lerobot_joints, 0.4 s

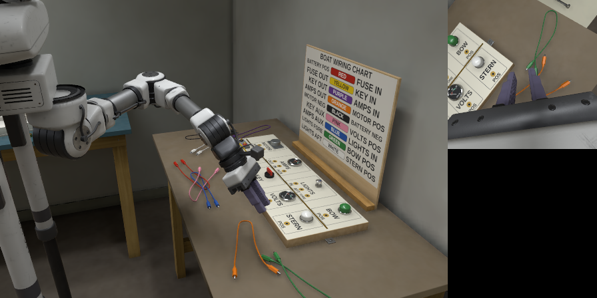R joints -52 93 92 131 114 59 -46, 688 -170 147, 44 -38 -81, -66 -75 0, 23. Torso joints 653. Base. Camera 351 -925 700, 27 86 -43, 95 -30 -1
{"j1.pos": -52.0, "j2.pos": 93.0, "j3.pos": 92.3, "j4.pos": 131.5, "j5.pos": 114.2, "j6.pos": 59.3, "j7.pos": -45.9, "grip.pos": 21, "t1.pos": 653.5, "forward.pos": 0.0, "left.pos": 0.0, "turn_left.pos": 0.0}

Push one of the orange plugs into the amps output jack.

{"j1.pos": -49.8, "j2.pos": 85.5, "j3.pos": 98.7, "j4.pos": 128.5, "j5.pos": 118.3, "j6.pos": 44.1, "j7.pos": -27.9, "grip.pos": 21, "t1.pos": 653.4, "forward.pos": 0.0, "left.pos": -0.1, "turn_left.pos": 0.0}
